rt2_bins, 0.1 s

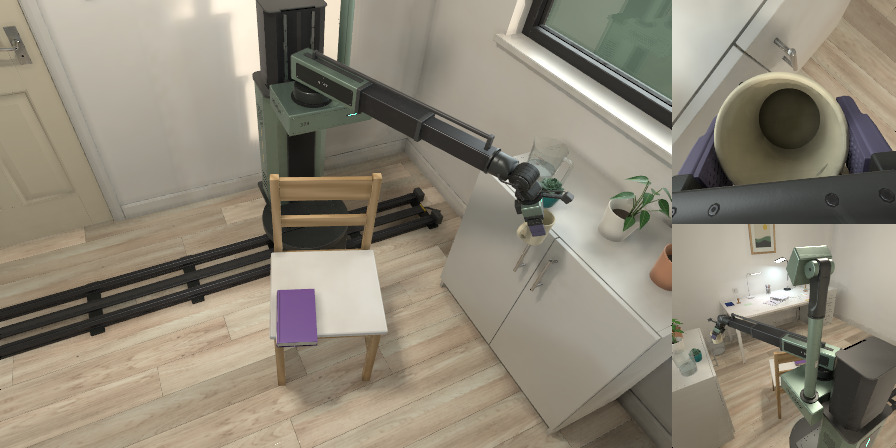R 873 428 893, 34 41 -85, 77 -64 0, 80. Base. Camera 1479 -581 1870, -61 31 -73, 40 91 6

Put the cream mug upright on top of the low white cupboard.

0 128 128 128 128 128 128 66 128 147 128
